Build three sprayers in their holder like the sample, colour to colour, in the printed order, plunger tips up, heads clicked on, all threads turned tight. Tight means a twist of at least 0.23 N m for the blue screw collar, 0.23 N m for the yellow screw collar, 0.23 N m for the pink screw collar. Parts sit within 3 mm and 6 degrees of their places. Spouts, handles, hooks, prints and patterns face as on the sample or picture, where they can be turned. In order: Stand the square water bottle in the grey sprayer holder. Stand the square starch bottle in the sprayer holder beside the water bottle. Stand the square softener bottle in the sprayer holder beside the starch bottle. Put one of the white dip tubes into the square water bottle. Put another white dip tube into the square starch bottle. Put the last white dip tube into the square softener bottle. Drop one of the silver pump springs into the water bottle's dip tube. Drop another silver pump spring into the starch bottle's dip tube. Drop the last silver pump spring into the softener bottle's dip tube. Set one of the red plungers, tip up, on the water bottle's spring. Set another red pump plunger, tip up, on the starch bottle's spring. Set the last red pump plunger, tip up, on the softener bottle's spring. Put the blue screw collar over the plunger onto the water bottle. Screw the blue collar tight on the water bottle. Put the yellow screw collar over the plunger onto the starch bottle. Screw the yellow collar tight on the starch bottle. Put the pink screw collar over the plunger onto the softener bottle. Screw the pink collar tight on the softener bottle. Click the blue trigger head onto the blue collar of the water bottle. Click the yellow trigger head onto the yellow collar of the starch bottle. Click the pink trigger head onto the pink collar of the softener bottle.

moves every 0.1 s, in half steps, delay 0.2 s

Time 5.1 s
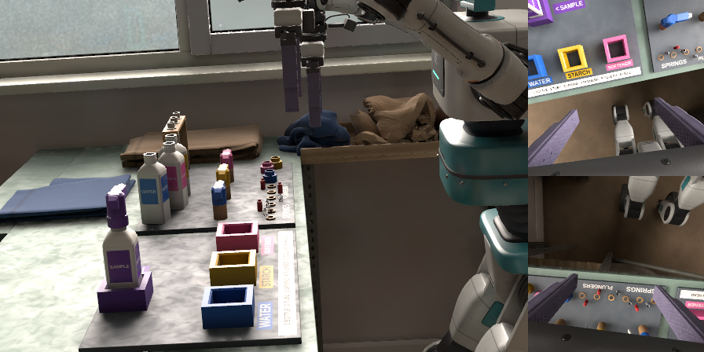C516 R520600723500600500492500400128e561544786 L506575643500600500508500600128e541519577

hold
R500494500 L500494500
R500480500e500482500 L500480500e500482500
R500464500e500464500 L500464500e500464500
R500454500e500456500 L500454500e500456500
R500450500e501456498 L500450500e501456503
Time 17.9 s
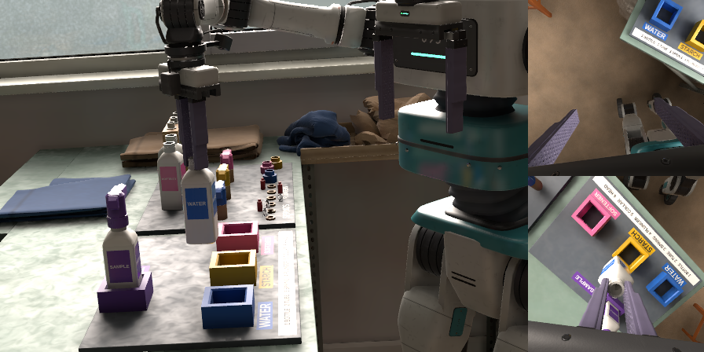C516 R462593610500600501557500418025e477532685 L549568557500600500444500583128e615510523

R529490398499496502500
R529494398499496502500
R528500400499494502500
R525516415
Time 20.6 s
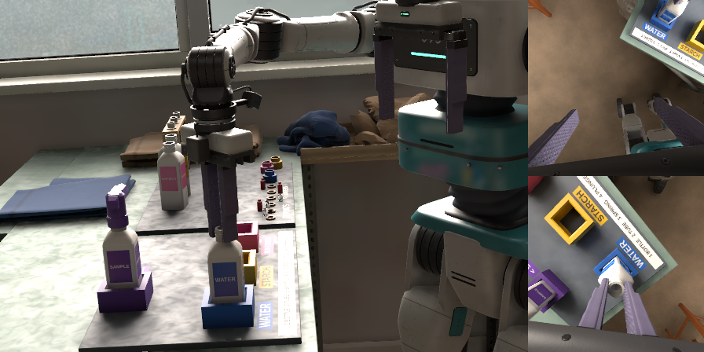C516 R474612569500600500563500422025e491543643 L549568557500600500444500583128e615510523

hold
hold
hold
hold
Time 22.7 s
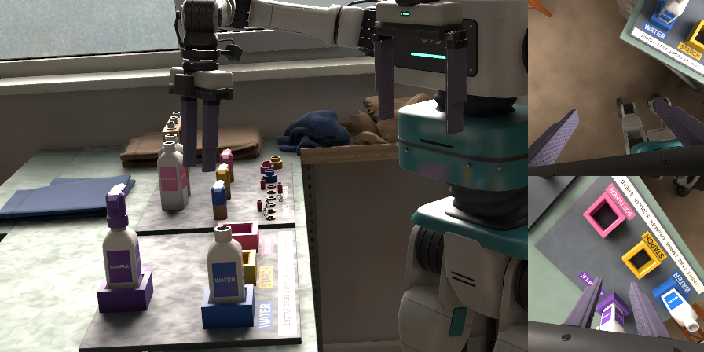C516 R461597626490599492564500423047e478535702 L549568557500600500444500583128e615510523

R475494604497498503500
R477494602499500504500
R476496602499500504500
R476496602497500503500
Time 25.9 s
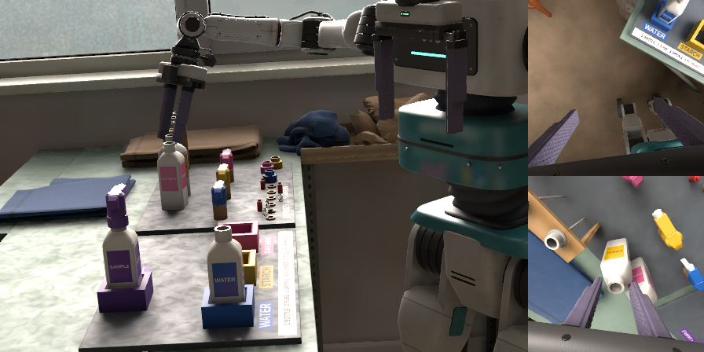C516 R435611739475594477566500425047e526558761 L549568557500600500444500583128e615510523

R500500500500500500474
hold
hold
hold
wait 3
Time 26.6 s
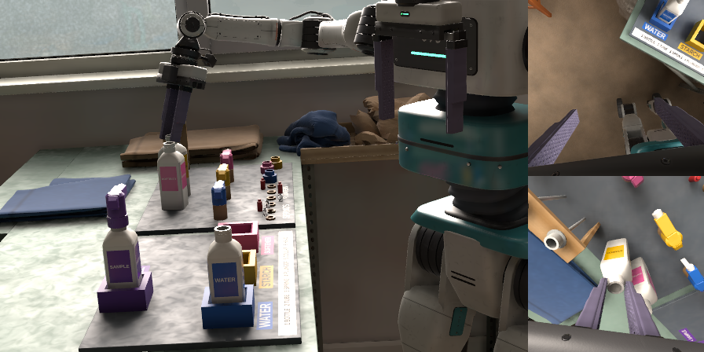C516 R435610739475594477566500425025e526558761 L549568557500600500444500583128e615510523

hold
R500486500500500500495
R502468501
R514444497
R531424492500498500500e506506502
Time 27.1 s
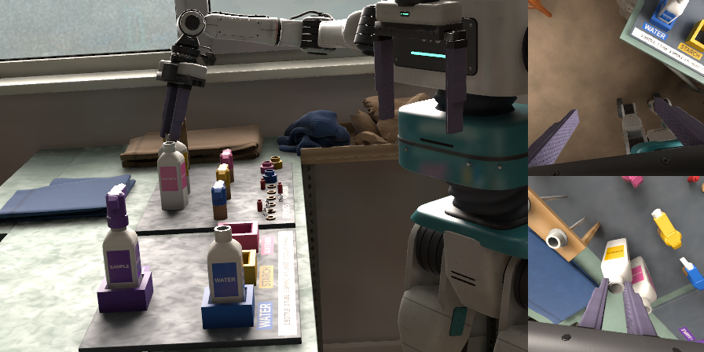C516 R435608739475594477566499425025e526558761 L549568557500600500444500583128e615510523

R554422488500494500500e521516506
R569430485500492500500
R571448479500492500500
R572468473499492497500
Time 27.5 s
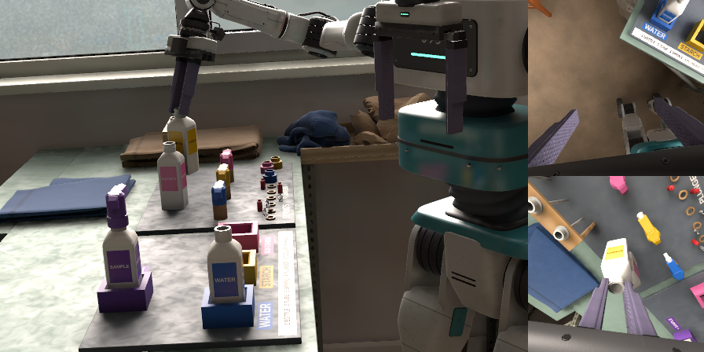C516 R444593737475594477568500427025e528559762 L549568557500600500444500583128e615510523

R580484463499490497500e557496514
R588496451498490499500e567482516
R587500438498490499500e565484513
R578500426499490497500e544490508
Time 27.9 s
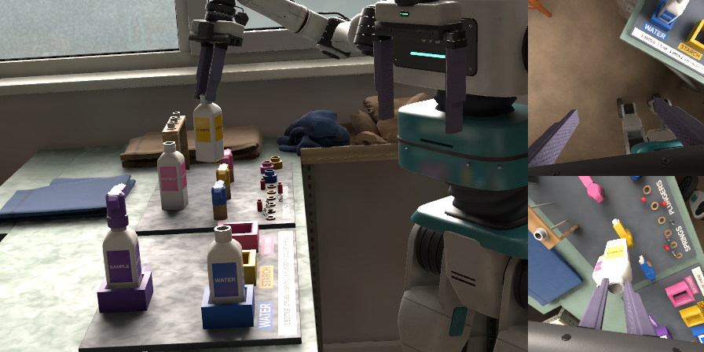C516 R460586730476594476573501431025e537561764 L549568557500600500444500583128e615510523

R566500413499488497500e518496502
R556502405499488497500e496502501
R541502400498488499500
R528502395498488499500
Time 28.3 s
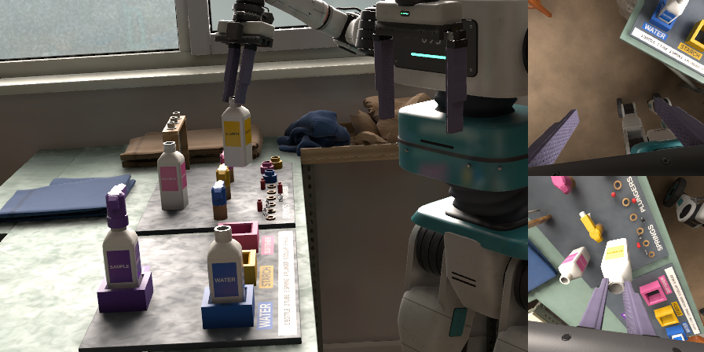C516 R476586713478594474578501437025e547559766 L549568557500600500444500583128e615510523

R516502391499490497500
R508502390499490497500
R501502392498488499500
R494502394497488501500
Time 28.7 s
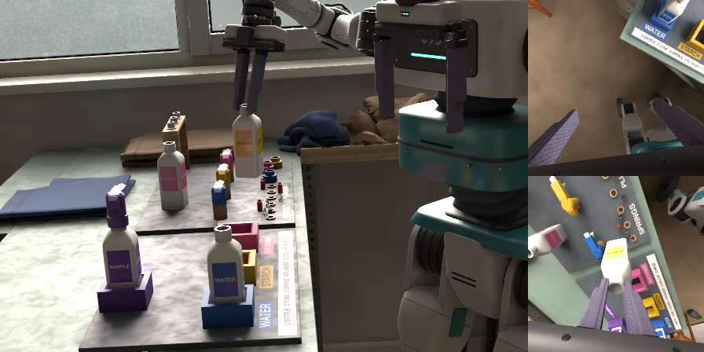C516 R481587690481594473582500443025e537555765 L549568557500600500444500583128e615510523

R488502393497490501500
R485502395498490499500
R483502394498490499500
R483502396497490501500e414482422
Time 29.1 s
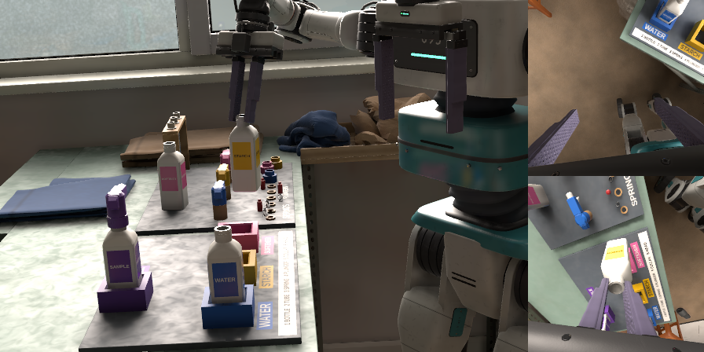C516 R480587667483594471587500450025e514549756 L549568557500600500444500583128e615510523

R483502396499490502500e423480421
R481500395499490502500
R481500395498490499500
R485502395498490499500
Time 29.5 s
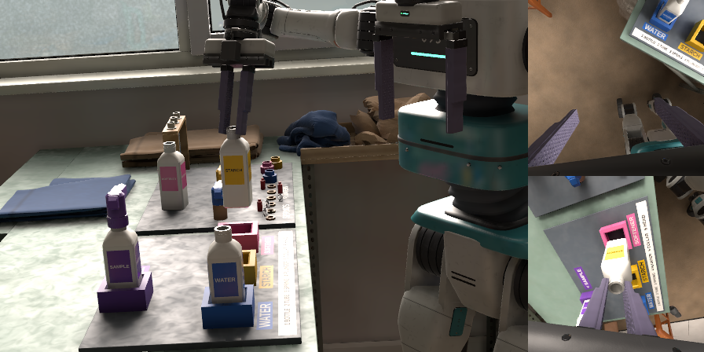C516 R476588644485594470590500457025e493545739 L549568557500600500444500583128e615510523

R491506397499490502500
R497510399499490502500
R504522414497492501500
R507536434497494501500
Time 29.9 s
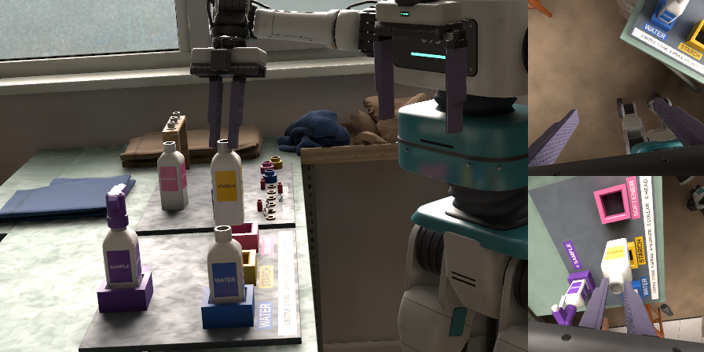C516 R473589620488594469593500464025e481543717 L549568557500600500444500583128e615510523

R505538463
R502534488e498510493
R500520500e501504504
Re501500504
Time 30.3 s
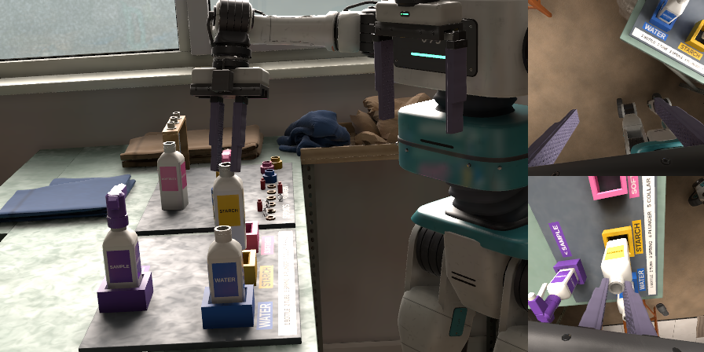C516 R474596608489594468595500467025e477545704 L549568557500600500444500583128e615510523

hold
hold
R500510500500498500500
R500520500
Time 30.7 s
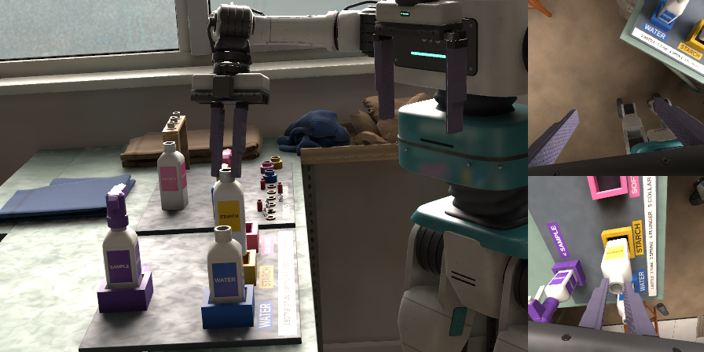C516 R474598608489594467595500467025e477545704 L549568557500600500444500583128e615510523

R500528500
R500532500
R500536500
R499542502
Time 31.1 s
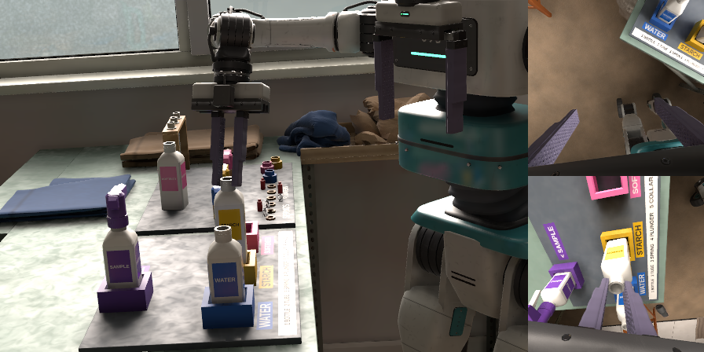C516 R474602608489594467595500468025e477547705 L549568557500600500444500583128e615510523

R499530502
R500520500
R502510501
hold
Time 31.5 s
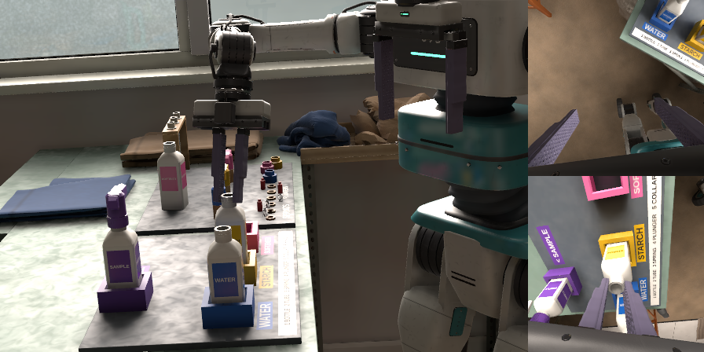C516 R474610608489594467595500468025e477551706 L549568557500600500444500583128e615510523

hold
hold
R500502500503500499516
hold
hold
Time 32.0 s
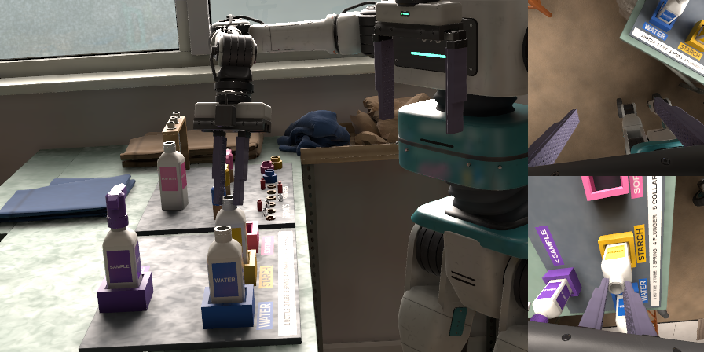C516 R474611608489594467595500468025e477551706 L549568557500600500444500583128e615510523

hold
hold
hold
hold
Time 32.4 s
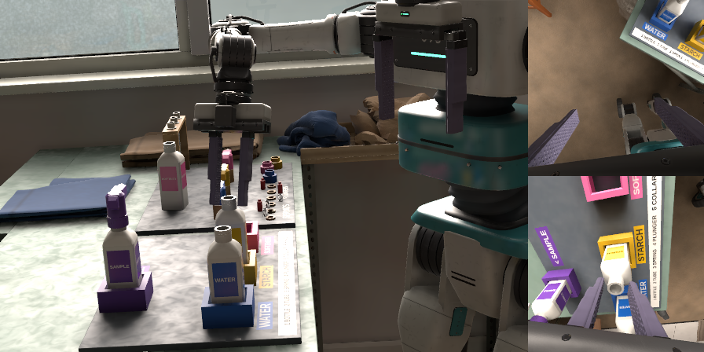C516 R474611608489594468595500468041e477551705 L549568557500600500444500583128e615510523

hold
R500482500500496500500
R499464504502494501500
R495452519504488499500
R490450539507482498506
